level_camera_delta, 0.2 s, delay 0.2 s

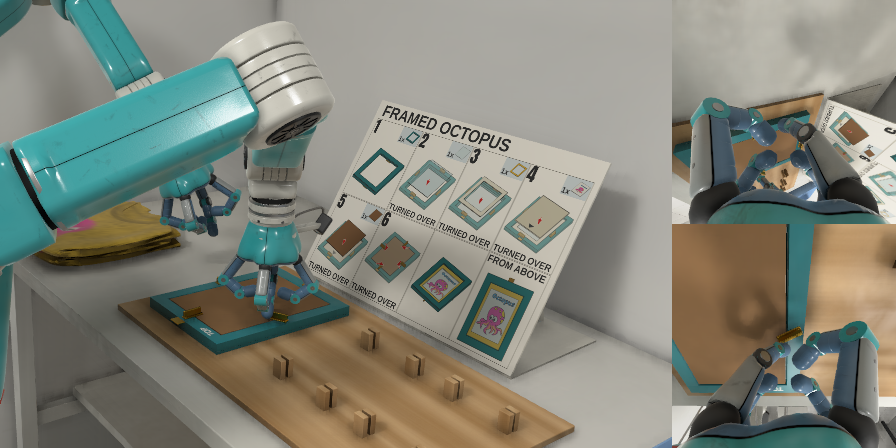R -58 499 1082, 0 100 0, -9 0 -100, 6, tips 0 1 123, 20 0 91, 0 20 91, -19 0 91. L -156 457 1265, 43 90 12, 5 -15 99, 6, tips 0 0 123, 19 0 91, 0 -20 91, -19 0 91. Base. Camera 1300, 2 33 95, 100 -7 0

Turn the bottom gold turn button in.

R499501504500500500501t500499500i499500500m500500500r500500500 L503501500501500498501t500500500i500500500m500500500r500500501 B500500500
